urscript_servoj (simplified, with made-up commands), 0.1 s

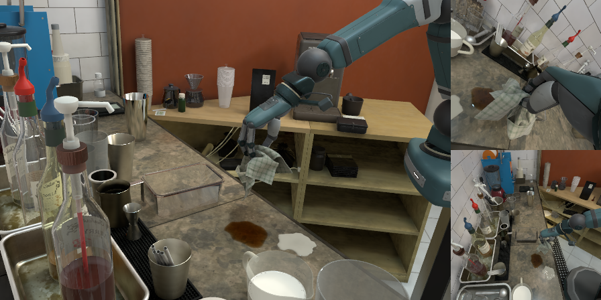R joints -30 23 98 19 1, 559 324 1069, 6 3 -100, 86 50 7, 0, tips 18 40 123, 21 56 126, 4 54 125. Torso joints 622. Camera 501 1145 1445, 14 -90 -41, -98 -18 5
servoj([-0.5305, 0.4032, 1.7039, 0.3360, 0.0109])
rq_move(255)
set_thumb([0.018, 0.040, 0.123])
set_index([0.021, 0.056, 0.126])
set_middle([0.004, 0.054, 0.125])
set_torso([0.622])

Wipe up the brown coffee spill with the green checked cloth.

servoj([-0.5355, 0.4600, 1.7473, 0.2357, 0.0069])
set_thumb([0.021, 0.076, 0.102])
set_index([0.019, 0.026, 0.110])
set_middle([0.005, 0.041, 0.118])
